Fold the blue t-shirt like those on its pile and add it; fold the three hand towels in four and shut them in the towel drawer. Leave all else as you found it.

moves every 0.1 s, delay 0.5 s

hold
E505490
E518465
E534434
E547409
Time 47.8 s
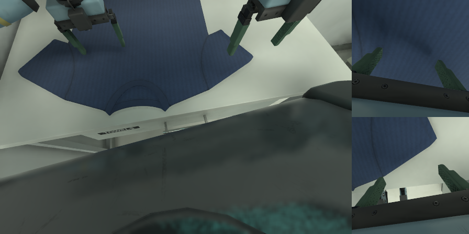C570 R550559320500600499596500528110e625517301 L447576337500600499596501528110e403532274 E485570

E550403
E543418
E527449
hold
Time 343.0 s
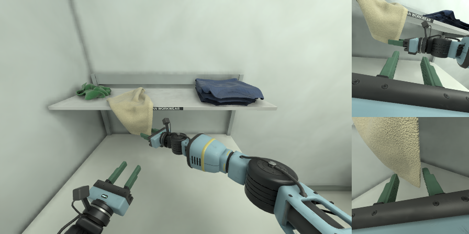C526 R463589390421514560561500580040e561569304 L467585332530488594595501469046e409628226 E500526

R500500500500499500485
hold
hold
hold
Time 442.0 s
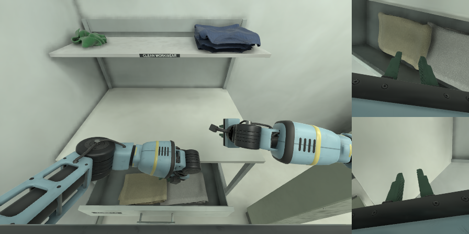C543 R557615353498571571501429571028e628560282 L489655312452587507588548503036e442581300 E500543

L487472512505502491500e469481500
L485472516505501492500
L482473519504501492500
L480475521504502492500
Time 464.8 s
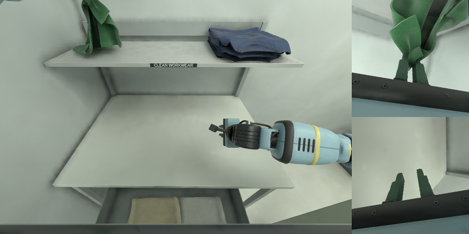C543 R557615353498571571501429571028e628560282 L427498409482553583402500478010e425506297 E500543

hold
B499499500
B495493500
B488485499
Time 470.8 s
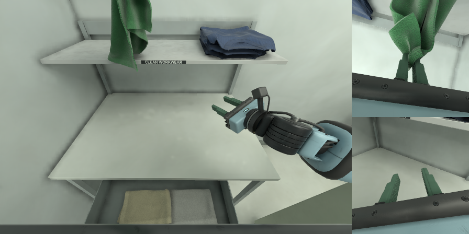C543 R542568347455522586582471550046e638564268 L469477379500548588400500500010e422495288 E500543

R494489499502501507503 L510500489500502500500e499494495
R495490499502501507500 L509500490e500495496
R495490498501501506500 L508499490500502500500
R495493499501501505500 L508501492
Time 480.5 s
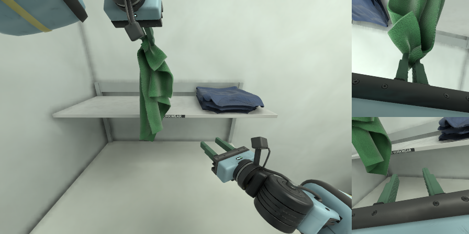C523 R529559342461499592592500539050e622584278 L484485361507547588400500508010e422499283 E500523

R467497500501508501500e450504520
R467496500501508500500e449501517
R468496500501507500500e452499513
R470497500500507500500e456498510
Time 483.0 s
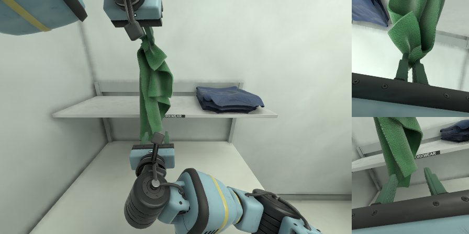C523 R486554346493496600600500507056e562585299 L484485361507547588400500508010e422499283 E500523

R499500511
R499500508500500499500
hold
hold
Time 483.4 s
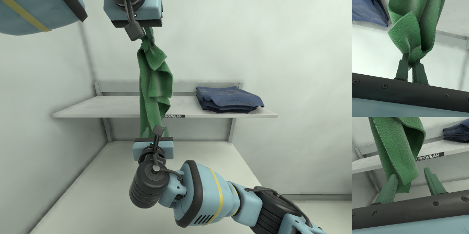C523 R485554356493496600600500507056e562583300 L484485361507547588400500508010e422499283 E500523

R500500500
hold
hold
R501500500500500500484
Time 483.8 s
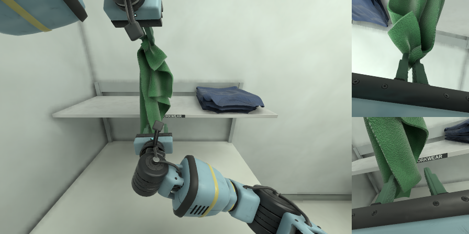C523 R484554360493497600600500507056e562582300 L484485361507547588400500508010e422499283 E500523

hold
R500500500
hold
R500500500500500500490
R500500500500500500490
R500500500500500500493
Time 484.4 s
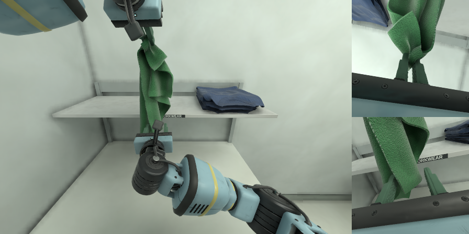C523 R485554360493496600600500507046e562582300 L484485361507547588400500508010e422499283 E500523

hold
hold
hold
R500500500500500500490
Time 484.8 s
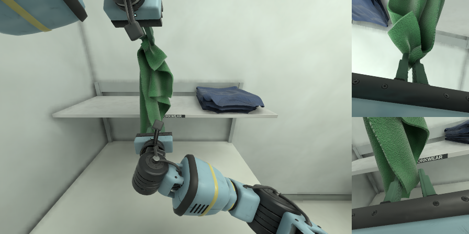C523 R484554360493497600600500507030e562582300 L484485361507547588400500508010e422499283 E500523

R500500500500500500490
R500500500500500500497
hold
hold
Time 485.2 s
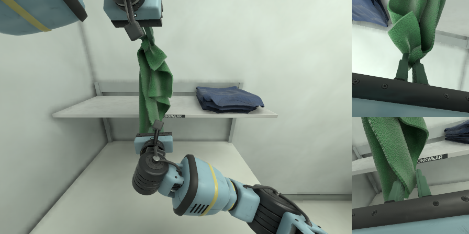C523 R484554360493497600600500507023e562582300 L484485361507547588400500508010e422499283 E500523

hold
R500500500500500500495
R500500500500500500495
hold
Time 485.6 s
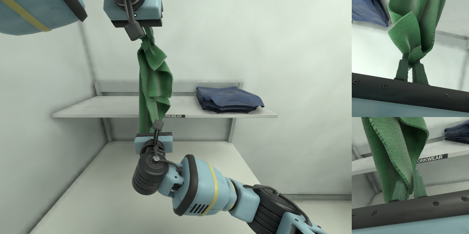C523 R484554360493497600600500507010e562582300 L484485361507547588400500508010e422499283 E500523

hold
hold
R500500500500500500490
hold
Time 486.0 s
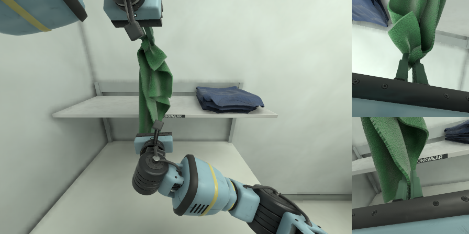C523 R484554360493497600600500507004e562582300 L484485361507547588400500508010e422499283 E500523

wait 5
R502499498499499499500e504496502 L499501501500500498500
R505499496499499498500 L497501502499500497500
R507499495498499496500 L496501503499501496500
R508499494497499495500 L496502503498501495500
R510498493496499494500 L495503504498500493500
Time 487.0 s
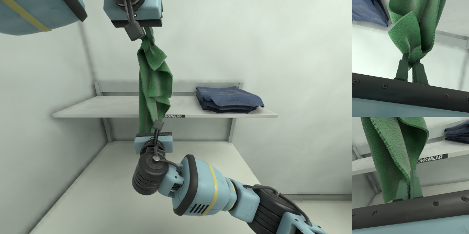C523 R484554360493497600600500507004e562582300 L484485361507547588400500508010e422499283 E500523

R511497492496499493500 L494504505498500492500
R513497491496498492500 L493504505497500491500
R514497490495498491500 L492504505496500490500
R516496490494498490500 L492506506496500490500
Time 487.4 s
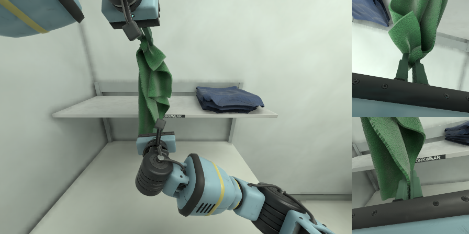C523 R487553358491500600599495509004e566581301 L483485362510549587401506508010e420500283 E500523

R517495490494498490500e516487503 L492506506496500489500
R518495489493498489500 L492507506496500487500
R518494489493497488500 L492507505495500487500
R518493491493497488500 L492508504495500486500
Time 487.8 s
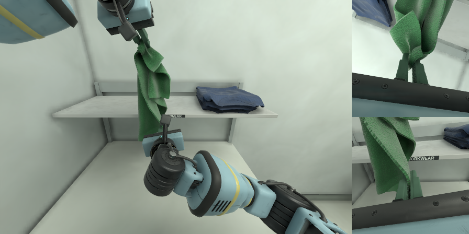C523 R493552354488508599598483513004e571579302 L480487364516551585402520507009e417503285 E500523

R520492492492498487500 L493509504495500486500
R520492493492497487500 L494510503495500486500
R520492495492497486500 L495509502495499485500e487510500
R519491498494497486500 L496510501495498484500
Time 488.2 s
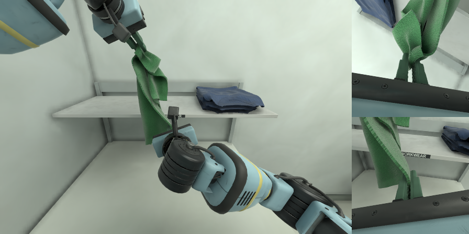C523 R500550350487518597594471518004e577574302 L477490366525552582407535506009e413507286 E500523

R519490500496497486500 L496510500495497485500
R519489501498496485500 L496512501495496485500
R518487501501495484500 L497512500496494485500
R518487502502495484500 L497513499497493486500
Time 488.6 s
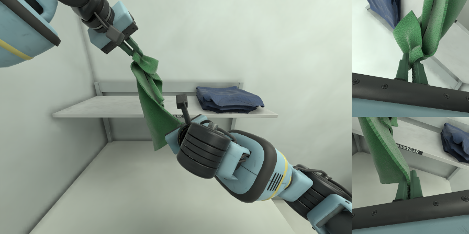C523 R509547346487532594585455527003e583568303 L474494368536552578416555502009e408512287 E500523

R517486502502495485500 L497513499497492486500
R516485502502496485500e517481495 L497513499496493486500
R516486503502496485500 L498514498496493487500
R515486504501496486500 L498514498496493487500
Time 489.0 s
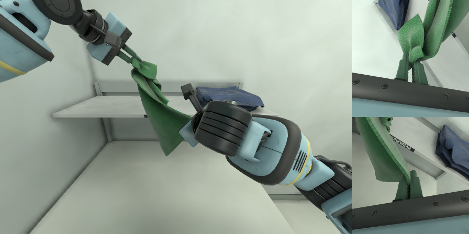C523 R518542347490538592569436534003e591559302 L472500368543547577434574491009e400520287 E500523

R514486504501496487500 L498513497497494488500
R512486504502496488500 L498513497497494488500
R512487505502496488500 L499513497497494489500
R511487505502496489500 L499513497497495490500
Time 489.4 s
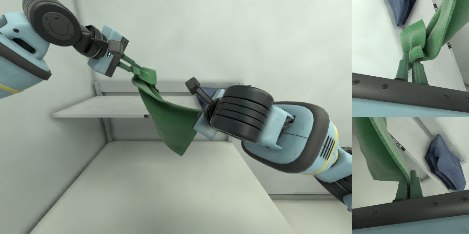C523 R525536348492537592549421536003e599551300 L471506367544543579452585481009e395526286 E500523

R510488505501497490500 L499512497498495491500e493506496
R508489505501497491500 L499511497498495491500
R507490505501497492500 L500509496498496492500
R506493504501498493500 L500510497498497494500
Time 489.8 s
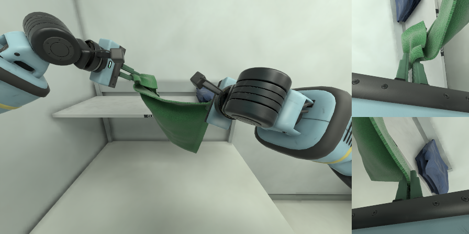C523 R531529350493536593531412537003e604546297 L470512366543539582470591473009e391531285 E500523

R505493504501498494500 L500507497498497495500
R504494503501499495500 L500505498499498495500
R503496502501499496500 L500504498499498496500
R502498501
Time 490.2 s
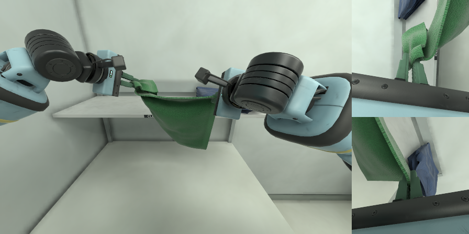C523 R535525353494536593517408536003e607542296 L470517365542535583484594468009e389534284 E500523

R501499501 L500500500
hold
hold
hold
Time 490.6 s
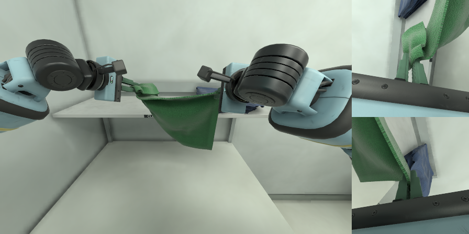C523 R537522354494535594509407535003e608540295 L470520363542534584492594466009e388536284 E500523

hold
hold
hold
hold
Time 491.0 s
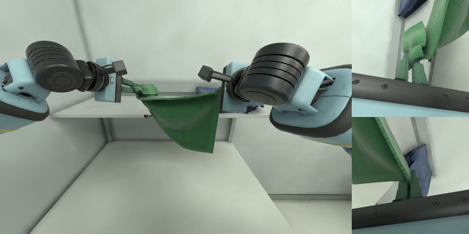C523 R537522354494535594508407535003e608540295 L470520363541534584492594466009e388536284 E500523

hold
R500498500500499498500 L500502499500499498500
R500496501500499497500 L501505499500499497500
R500495502500498496500 L501507498500498495500
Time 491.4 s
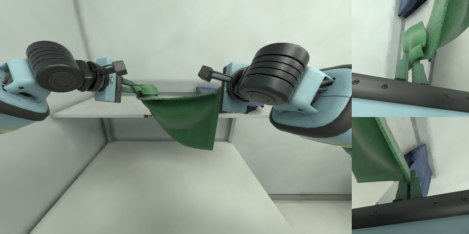C523 R537522354494535594508407535003e608540295 L470520363541534584492594466009e388536284 E500523

R499494503500497494500 L501508498499497494500
R499492503500497493500 L502510498499497493500
R499490503500497492500 L503511497499497492500
R499489504499496491500 L503513497499496491500
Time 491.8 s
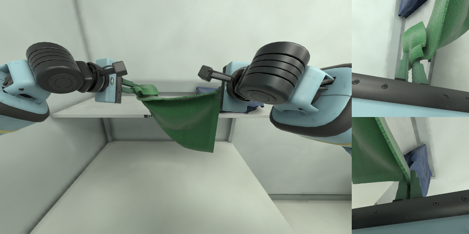C523 R537521354494535594506407535003e608540295 L470521363542533585494594466009e387537284 E500523

R498488504499495491500 L504513496499495490500
R497486505500495490500 L506514496499495489500
R497486505500494488500 L506515496499495488500
R497485505500494487500 L506515496498494488500
